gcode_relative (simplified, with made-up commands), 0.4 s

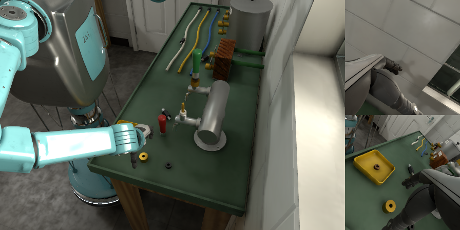R 326 -311 61, 1 0 -100, 26 97 0, 96, tips 16 -12 123, 23 105 125, 6 106 125. L 486 -3 551, 36 -86 -35, -92 -38 -1, 96, tips 15 12 123, 21 -106 124, 4 -106 125. Base. Camera 453 -746 704, -4 68 -74, 100 4 -2

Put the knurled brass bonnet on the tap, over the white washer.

T1 G91 G1 X0.6 Y0.8 Z-7.3 A0.0 B0.0 C0.0 S70.9
T1 M100 (thumb) -1.1 18.4 0.8
T1 M100 (index) 0.3 -12.4 0.4
T1 M100 (middle) 0.0 -15.8 -0.1
